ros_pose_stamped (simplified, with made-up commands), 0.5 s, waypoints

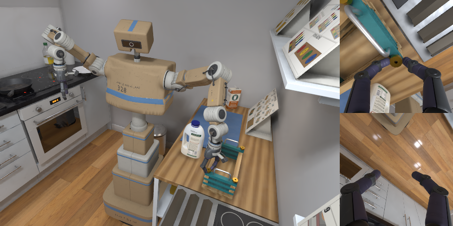R 294 -312 331, 1 0 -100, 80 61 0, 62, tips 0 -40 146, 0 39 147. L 339 550 131, 0 0 -100, 78 -63 0, 23, tips 0 20 147, 0 -20 147. Base. Camera 1076 543 837, -83 -24 -50, -32 94 7
right_pose: {position: {x: 0.2942, y: -0.3117, z: 0.3315}, orientation: {x: 0.444, y: 0.896, z: 0.000, w: 0.003}}
right_gripper: {position: 0.0620}
right_thumb: {thumb_x: 0.0000, thumb_y: -0.0396, thumb_z: 0.1463}
right_index: {index_x: 0.0000, index_y: 0.0390, index_z: 0.1468}
left_pose: {position: {x: 0.3392, y: 0.5505, z: 0.1309}, orientation: {x: 0.902, y: 0.431, z: 0.001, w: 0.000}}
left_gripper: {position: 0.0228}
left_thumb: {thumb_x: 0.0000, thumb_y: 0.0195, thumb_z: 0.1465}
left_index: {index_x: 0.0000, index_y: -0.0199, index_z: 0.1469}
base: {forward: 0.0000, left: 0.0000, turn_left: 0.000}

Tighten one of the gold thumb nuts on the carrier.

right_pose: {position: {x: 0.2942, y: -0.3114, z: 0.3315}, orientation: {x: 0.444, y: 0.896, z: 0.000, w: 0.004}}
right_thumb: {thumb_x: 0.0000, thumb_y: -0.0395, thumb_z: 0.1463}
right_index: {index_x: 0.0000, index_y: 0.0387, index_z: 0.1467}
left_pose: {position: {x: 0.3388, y: 0.5504, z: 0.1304}, orientation: {x: 0.587, y: 0.810, z: -0.001, w: -0.001}}
left_gripper: {position: 0.0288}
left_thumb: {thumb_x: 0.0000, thumb_y: 0.0228, thumb_z: 0.1465}
left_index: {index_x: 0.0000, index_y: -0.0226, index_z: 0.1469}
base: {forward: 0.0001, left: 0.0000, turn_left: 0.000}
